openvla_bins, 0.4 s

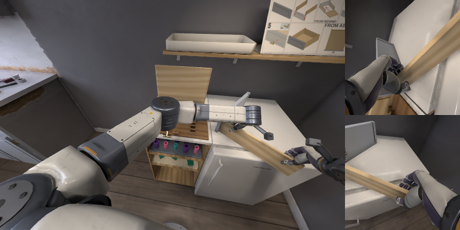R 502 193 521, -26 50 83, 74 -45 51, 30, tips 15 23 124, 21 69 125, 4 69 125, -13 68 122, -28 71 110. L 335 72 651, -23 54 81, -74 45 -50, 30, tips 15 -24 124, 21 -70 126, 4 -69 125, -13 -69 121, -28 -69 110. Base. Head 22 43. Camera 576, 0 -73 -68

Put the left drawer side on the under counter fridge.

128 116 117 128 128 128 79 128 129 128 128 128 128 128 128 128 128 128 128 128 128 128 128 116 117 128 128 128 77 128 127 128 128 128 128 128 128 128 128 128 128 128 128 128 128 128 128 128 128
